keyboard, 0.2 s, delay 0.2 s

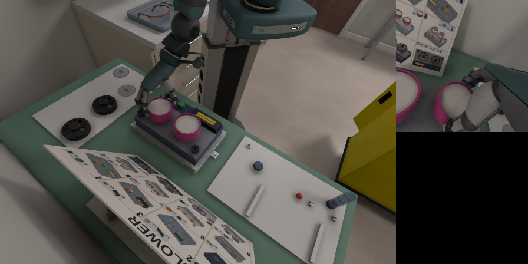R -91 448 411, 9 98 -18, -89 0 -46, 74, tips 15 3 124, 24 92 126, 6 91 125. Base. Camera 563, 5 81 58, 100 -6 0

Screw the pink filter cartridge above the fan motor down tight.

> z9 thumb 1 -5 0 index 1 4 0 middle 0 5 0
